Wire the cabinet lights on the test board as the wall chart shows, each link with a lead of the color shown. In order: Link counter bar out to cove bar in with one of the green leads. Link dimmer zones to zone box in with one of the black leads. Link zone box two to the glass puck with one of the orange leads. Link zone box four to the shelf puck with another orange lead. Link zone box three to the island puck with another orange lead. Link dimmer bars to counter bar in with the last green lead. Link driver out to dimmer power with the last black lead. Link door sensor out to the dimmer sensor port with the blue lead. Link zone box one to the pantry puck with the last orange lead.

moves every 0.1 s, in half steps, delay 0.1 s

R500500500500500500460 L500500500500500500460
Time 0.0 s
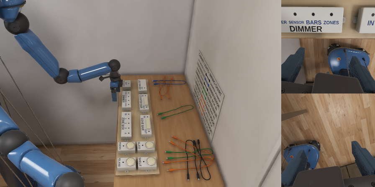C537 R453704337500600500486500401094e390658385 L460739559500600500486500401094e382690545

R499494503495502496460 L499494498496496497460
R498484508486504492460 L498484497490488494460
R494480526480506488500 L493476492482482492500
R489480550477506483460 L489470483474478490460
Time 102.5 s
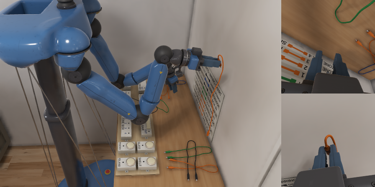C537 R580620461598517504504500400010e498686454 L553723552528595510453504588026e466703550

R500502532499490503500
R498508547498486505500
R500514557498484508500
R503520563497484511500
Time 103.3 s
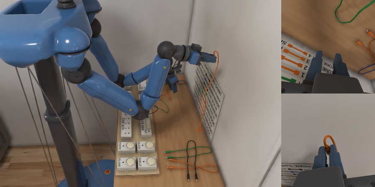C537 R581627482593529523525498403010e498684461 L553722552528595510453504588026e466703550

R495536610492468518500
R493538607492468518500
R491536599493472516500
R488532582494476515500
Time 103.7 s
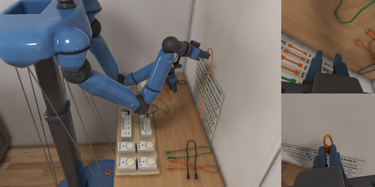C537 R580635506581542540546497411010e499681469 L553722553528595511453504588026e466703550

R486528565495480512500
R485526556495482512500
R486524553495484512500
R490520549496486509500
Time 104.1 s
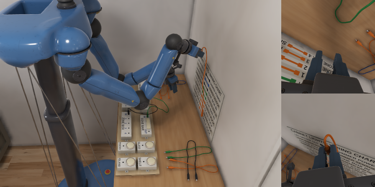C537 R578642522569552550560498420010e499679474 L553723552528595510453504588026e466703550

R493524541495488507500
R488548520492488507500
R480576497490486508500
R468602475489484509500
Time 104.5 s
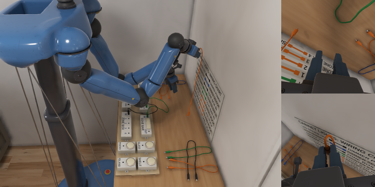C537 R575649530560559554568499426010e498679476 L553723553528595510453504588026e466703550

R457614460486482508500
R447614449486482508500
R438608445486482508500
R432600439487484510500
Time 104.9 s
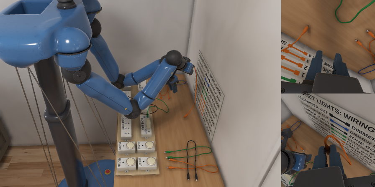C537 R566673522549567555577496436010e487692467 L554723552528595510453504588026e466703550

R426594433487484510500
R421586427487484510500
R416580423489486509500
R412570421490488508500
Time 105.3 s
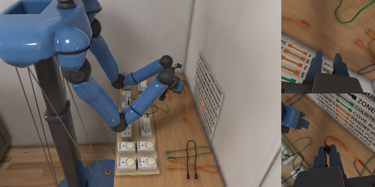C537 R550694508538575554585496447010e471703456 L553723553528595510453504588026e466703550

R409562418491488509500
R405554415490490510500
R404548414489494509500
R401538413490498508500
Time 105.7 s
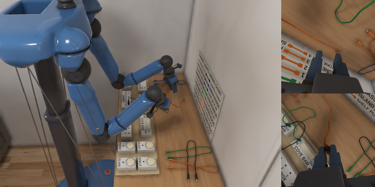C537 R533707492529580552589497454010e450709447 L553722552528595510453504588026e466703550

R400530414491500509500
R407526419491504509500
R424526433490508508500
R467536470
